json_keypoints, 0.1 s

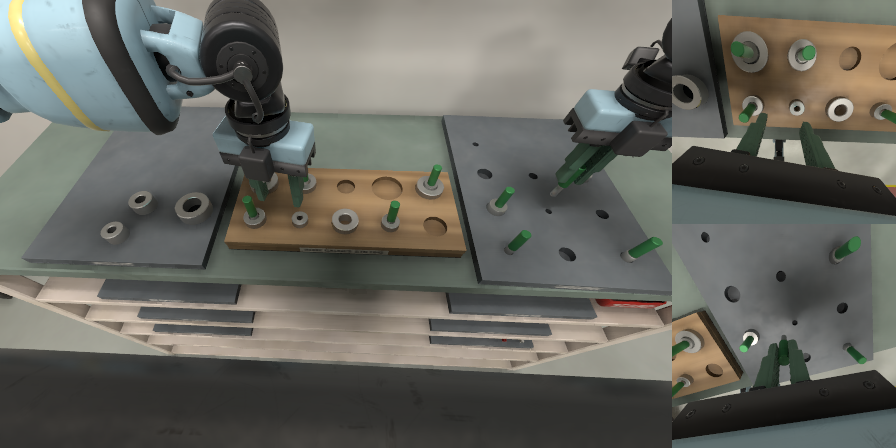R 511 -346 116, 1 0 -100, -11 -99 -1, 14. L 462 102 102, 0 0 -100, -18 -98 0, 46. Base. Head 3 56. Camera 185 3 438, 56 3 -83, 4 -100 0
{"right": {"points": [509.9, -346.8, 236.1, 512.4, -329.6, 116.2, 508.9, -363.0, 116.0]}, "left": {"points": [462.0, 101.5, 222.1, 456.0, 69.0, 102.1, 467.7, 134.0, 102.0]}, "base": [0.0, 0.0, 0.000], "head": [0.045, 0.978]}

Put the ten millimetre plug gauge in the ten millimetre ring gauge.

{"right": {"points": [509.8, -343.8, 242.1, 511.6, -333.4, 122.1, 509.4, -353.3, 122.0]}, "left": {"points": [461.9, 103.5, 224.1, 455.9, 71.0, 104.1, 467.6, 136.0, 104.1]}, "base": [-0.1, 0.2, 0.000]}
